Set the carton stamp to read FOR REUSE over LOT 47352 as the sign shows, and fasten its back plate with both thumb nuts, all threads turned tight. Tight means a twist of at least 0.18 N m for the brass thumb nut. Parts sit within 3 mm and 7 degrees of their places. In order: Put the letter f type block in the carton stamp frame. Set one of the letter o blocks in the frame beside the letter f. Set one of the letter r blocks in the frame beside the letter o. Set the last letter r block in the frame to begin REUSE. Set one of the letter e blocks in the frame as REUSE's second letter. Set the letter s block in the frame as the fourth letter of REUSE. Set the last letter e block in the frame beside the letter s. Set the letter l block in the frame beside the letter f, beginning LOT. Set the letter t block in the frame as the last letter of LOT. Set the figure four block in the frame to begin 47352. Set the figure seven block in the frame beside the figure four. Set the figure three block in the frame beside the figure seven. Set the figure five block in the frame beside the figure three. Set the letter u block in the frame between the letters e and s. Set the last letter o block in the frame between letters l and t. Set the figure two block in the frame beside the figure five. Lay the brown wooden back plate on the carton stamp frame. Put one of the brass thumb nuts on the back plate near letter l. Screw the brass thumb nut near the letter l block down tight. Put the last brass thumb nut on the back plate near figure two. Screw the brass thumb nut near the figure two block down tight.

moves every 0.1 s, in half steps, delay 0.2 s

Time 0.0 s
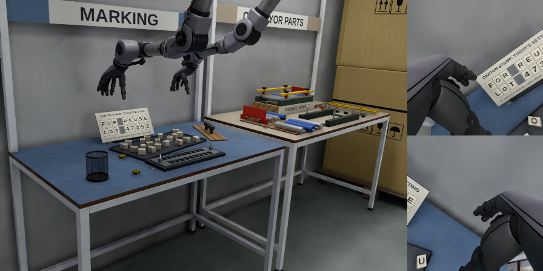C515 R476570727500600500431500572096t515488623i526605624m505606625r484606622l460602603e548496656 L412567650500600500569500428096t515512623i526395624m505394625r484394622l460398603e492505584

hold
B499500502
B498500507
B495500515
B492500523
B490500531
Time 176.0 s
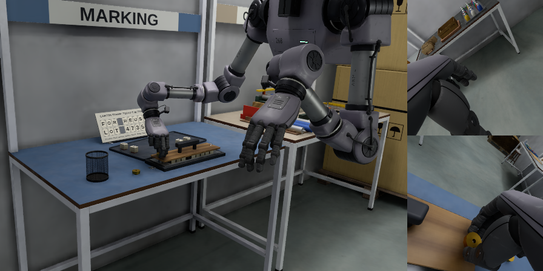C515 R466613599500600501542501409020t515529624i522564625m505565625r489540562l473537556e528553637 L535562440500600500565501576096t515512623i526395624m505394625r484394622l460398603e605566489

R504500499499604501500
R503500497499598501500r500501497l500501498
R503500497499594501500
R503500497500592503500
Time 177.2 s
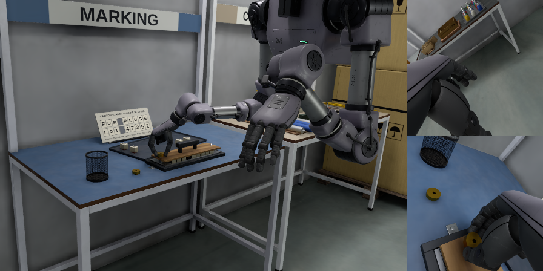C515 R466613599500600499403500523020t515529624i522564625m505565625r488543556l472540551e568563620 L535562440500600499565501576096t515512623i526395624m505394625r484394622l460398603e605566489

R499500499503612500500
R499500499501612499500
R499500499501608499500t501512497i500494498m500493498
R500500497501596499500t500503500i500499500m500498500
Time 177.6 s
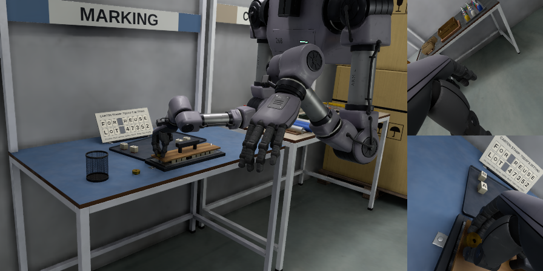C515 R466613599500600500448500586020t515529624i522564625m505565625r488543556l472540551e560566600 L535562440500600499565501576096t515512623i526395624m505394625r484394622l460398603e605566489

R500498497501566499500t500499500i500501500m500501500
R500500497501504499500
R502500496500446497500t501499499i500500499m500500499
R506502497499412499500t500499500i500501500m500500499
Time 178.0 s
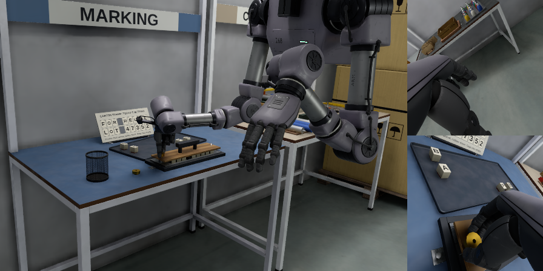C515 R465613599500600500502500600023t515528624i522565625m505567626r488543556l472540551e545565593 L535562440499600499565501576096t515512623i526395624m505394625r484394622l460398603e605566489

R504500499500398500500t500496500i500503500m500503499
R501500499500392500500i500504500m500504500
R501500499500392500500
R501500501499392501500i500502500m500501500r500499501l500499501
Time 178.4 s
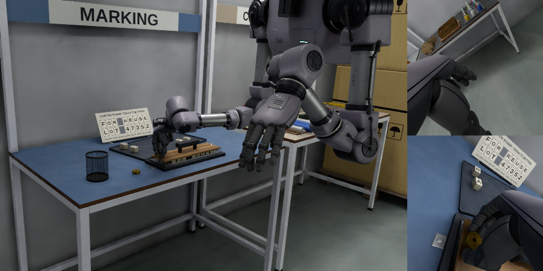C515 R466613598501600500440500580028t515525624i522568625m505569625r488543556l472540551e558566598 L535562440500600500565501576096t515512623i526395624m505394625r484394622l460398603e605566489

R501500501499390501500t500499500r500499505l500499504
R501498501499390501500r500497506l500499504
R501498501497390500500r500498506l500499505
R501498501497392500500r500499505l500499504
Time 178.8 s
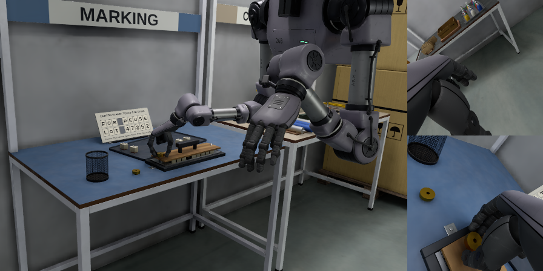C515 R466614598501600501401500513032t515524624i523571625m505571625r488542559l473539553e568564615 L535562440500600500565501576096t515512623i526395624m505394625r484394622l460398603e605566489

R500498503499396499500l500499504
R500500503499402499500r500500502
R499500501499404499500r500500501
R499498501497406497500
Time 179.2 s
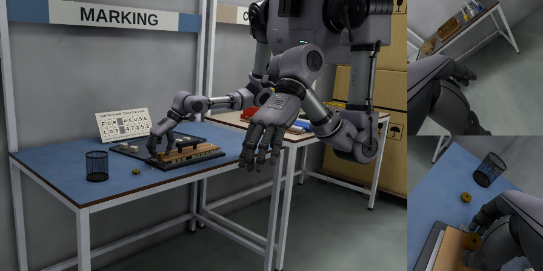C515 R467613599500600502420501441033t515523624i523571625m505571625r489540565l473538559e562556640 L535562440500600500565501576096t515512623i526395624m505394625r484394622l460398603e605566489

R499498501497408497500
R499498501499402499500
R499498501499396499500t500501500i500499500m500499500
R499498501499394496500t500502500
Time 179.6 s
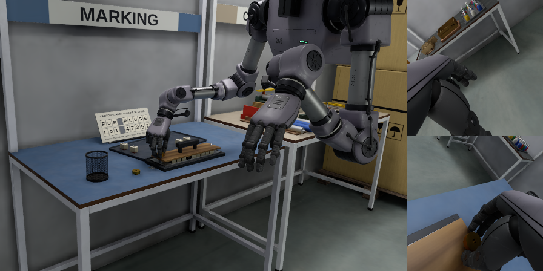C515 R467614599500600501476501403033t515523624i523571625m505571625r489540566l473538559e546549651 L535562440500600500565501576096t515512623i526395624m505394625r484394622l460398603e605566489

R497498500499394496500t500499500i500500501m500501500
R497498500500404497500t500502500i500497500m500498500
R499498499500424497500t500505501i499494500m500494501
R500498500500458497500t500509501i499493500m500491501
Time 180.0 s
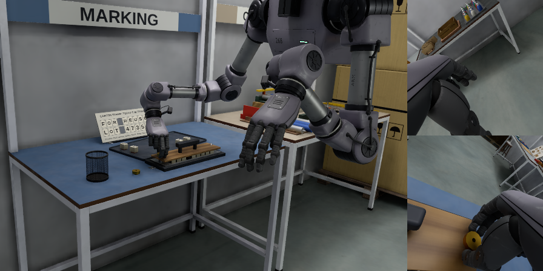C515 R466613599499600500549500413032t515524624i523570626m505571625r489540566l473538559e530552640 L535562440500600499565501576096t515512623i526395624m505394625r484394622l460398603e605566489

Rt500504500i500499500m500496500
Rt500502499i500497499m500498499
R501500501t501509497i499492498m500496498r500500499l500500499
R501500501501510499500t502514496i499489497m500493497r500500497l500500497
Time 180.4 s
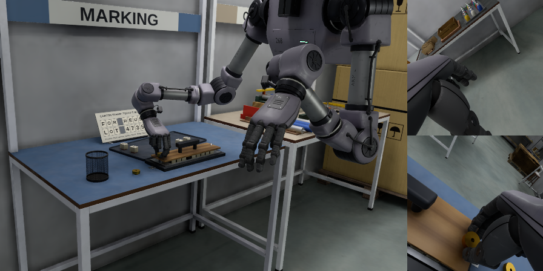C515 R466613599500600500570500428023t515528625i522567626m505565626r489540566l473538559e524554630 L535562440500600499565501576096t515512623i526395624m505394625r484394622l460398603e605566489

R501500501501538499500t502515496
R501500501501566501500t502516496r500500497l500500498
R503500503501590501500t503517495i499490497m500494498r500500497l500500498
R504500502499604501500t503519494i499489497m500493497l500500498
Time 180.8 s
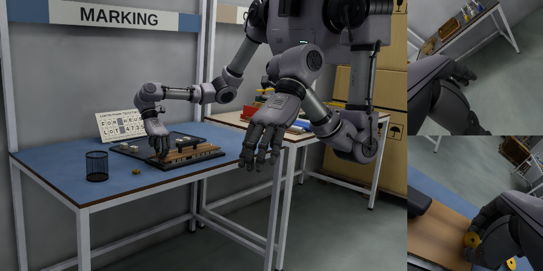C515 R466613599501600501556500417021t514528624i522565626m505563625r489540563l473538557e525554633 L535562440499600499565501576096t515512623i526395624m505394625r484394622l460398603e605566489

R503500500499608501500t504520494i499488497m500492497r500500497l500500498
R504500499499604501500l500501498
R504500496499598501500i499487496r500501497l500501498
R504500496499594501500l500501498
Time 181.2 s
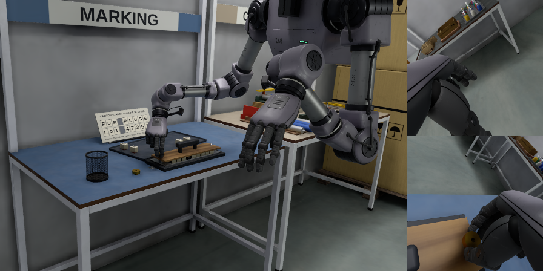C515 R466613599501600501486501401020t514529624i522565626m505563625r489540559l473538554e539550649 L535562440499600500565501576096t515512623i526395624m505394625r484394622l460398603e605566489

R503500497499592501500
R504500496500596503500i499488496r500501499l500501498
R503500494501600501500
R503500494501604501500
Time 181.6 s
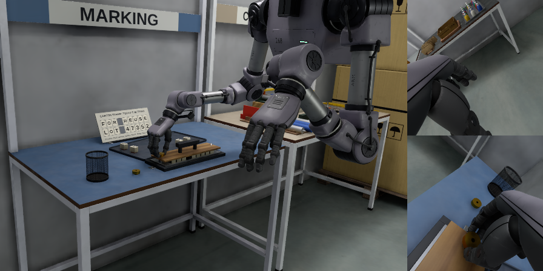C515 R466613599501600500426501433020t514529624i522565626m505563625r488541557l473539552e555552648 L535562440499600500565501576096t515512623i526395624m505394625r484394622l460398603e605566489

R500500494501608501500t505520494r500501499l500501500
R500500494501610501500
R500500494501610501500
R499500493501612501500
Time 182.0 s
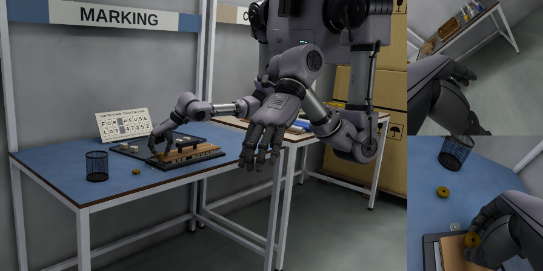C515 R466614599501600500400501502020t514529624i522565626m505563625r488542556l472540551e567562627 L535562440500600499565501576096t515512623i526395624m505394625r484394622l460398603e605566489

R497500494501610501500
R497500494501610501500
R496500496500610500500
R496498496500606500500t503513496i499492498m500495498
